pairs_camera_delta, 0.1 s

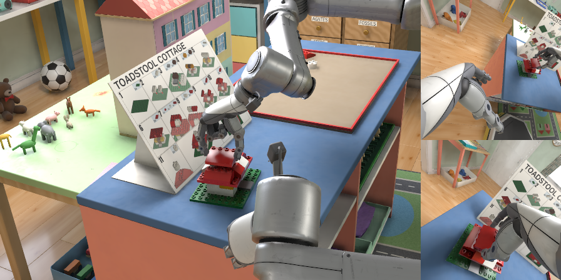R 23 28 1225, 6 88 48, -93 -13 35, 38, tips 12 13 134, 16 86 135, 7 48 68, -12 47 60. L 105 144 854, 53 16 84, 81 -40 -43, 104, tips 9 10 133, 25 -112 135, 6 -113 135, -11 -113 131. Base. Camera 716, -7 -88 -48

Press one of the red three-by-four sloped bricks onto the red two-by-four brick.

R: position x=-1 y=+3 z=+0 rotation rx=+0.5 ry=+0.1 rz=-0.2 grip=-15 thumb thumb_x=-1 thumb_y=+32 thumb_z=-7 index index_x=+3 index_y=-32 index_z=-7 middle middle_x=+0 middle_y=+0 middle_z=+0 ring ring_x=+0 ring_y=-1 ring_z=+0 | L: position x=+0 y=+0 z=+0 | base forward=+0 left=+0 turn_left=+0.0
